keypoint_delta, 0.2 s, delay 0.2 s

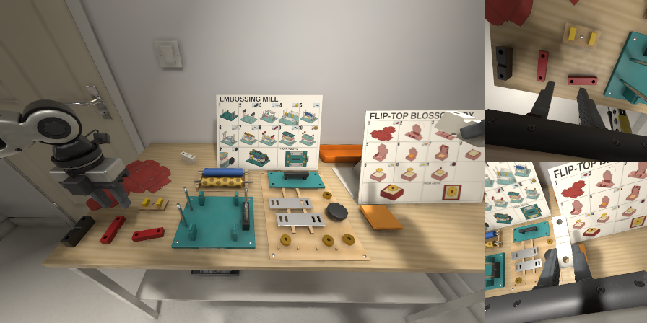R 394 121 242, 0 78 63, 100 0 0, 20. L -309 318 252, 1 100 1, 100 -1 -2, 37. Base. Head 0 37. Camera 437, 0 61 80, 100 0 0

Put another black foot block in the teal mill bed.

R500500500520500500480500500 L410528492500500499500500499 B500500500 E499500
